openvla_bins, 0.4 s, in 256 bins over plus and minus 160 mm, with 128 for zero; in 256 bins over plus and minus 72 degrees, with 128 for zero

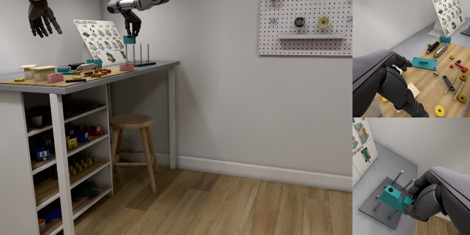R -256 -476 1992, 1 96 27, 55 -23 80, 11, tips 15 33 124, 22 59 126, 5 60 125, -12 43 55, -28 40 50. L -493 -345 1380, 34 81 47, 66 15 -74, 96, tips 15 12 123, 26 -105 124, 5 -106 125, -16 -106 122, -40 -102 103. Base. Camera 998, -1 -97 -24

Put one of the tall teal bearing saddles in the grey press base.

128 136 130 129 128 128 0 128 128 128 128 128 128 128 128 128 128 128 128 128 128 128 128 128 128 128 128 128 255 128 128 128 128 128 128 128 128 128 128 128 128 128 128 128 128 128 128
